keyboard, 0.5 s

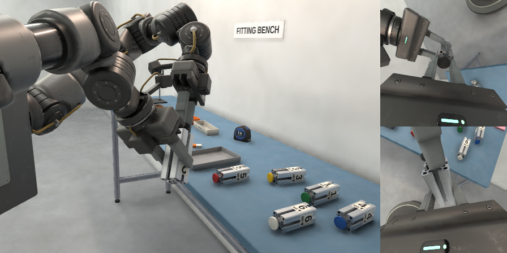R -21 225 583, 49 79 37, 82 -28 -49, 40. L -11 164 633, -12 77 -62, 30 63 72, 29. Camera 419, 1 26 97, 100 -2 0

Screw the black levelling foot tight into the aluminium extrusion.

R> x10 L> k7 e43 l35 x3
